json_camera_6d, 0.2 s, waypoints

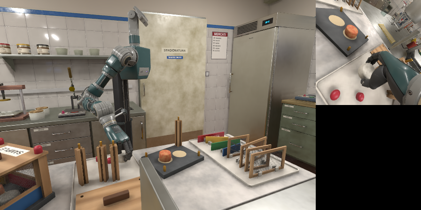R -154 221 721, 2 98 19, 75 11 -65, 50, tips 15 13 124, 24 78 125, 6 78 125, -10 40 61, -21 40 55. Base. Camera 406, -2 -98 -19
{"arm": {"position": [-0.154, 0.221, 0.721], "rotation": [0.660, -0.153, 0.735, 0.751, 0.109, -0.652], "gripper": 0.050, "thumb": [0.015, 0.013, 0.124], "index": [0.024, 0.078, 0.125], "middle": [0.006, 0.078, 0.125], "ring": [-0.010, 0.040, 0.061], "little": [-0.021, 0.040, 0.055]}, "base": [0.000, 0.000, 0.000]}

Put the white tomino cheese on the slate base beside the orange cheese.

{"arm": {"position": [-0.154, 0.205, 0.718], "rotation": [0.661, -0.154, 0.735, 0.750, 0.109, -0.652], "gripper": 0.035, "thumb": [0.016, 0.021, 0.123], "index": [0.024, 0.076, 0.125], "middle": [0.006, 0.073, 0.124], "ring": [-0.010, 0.040, 0.059], "little": [-0.021, 0.039, 0.054]}, "base": [0.000, 0.000, 0.000]}
